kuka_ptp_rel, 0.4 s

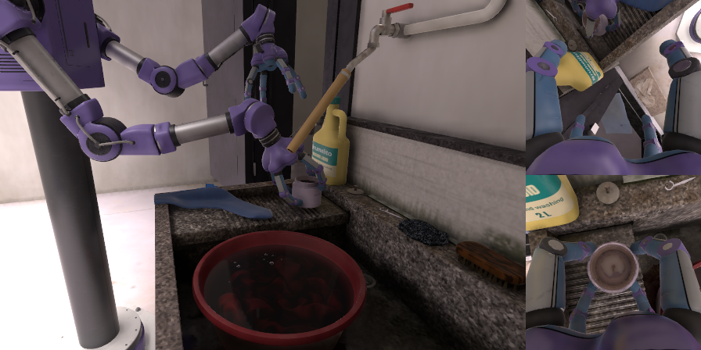R joints 25 -4 77 19 -79 158, 776 -225 197, 57 1 -82, -57 -72 -41, 90, tips 0 -54 178, 54 0 178, 0 55 178, -55 0 178. L joints 53 -19 72 63 -149 94, 725 14 453, 16 -28 -95, -94 -32 -7, 195, tips 0 110 179, 110 0 179, 0 -110 179, -110 0 179. Camera 533 -1066 519, 13 94 -31, 99 -13 0

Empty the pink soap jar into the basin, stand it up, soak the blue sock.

R: PTP_REL {A1 -0.93, A2 -0.28, A3 5.29, A4 1.86, A5 -5.50, A6 1.76}
R: GRIP(75.2)
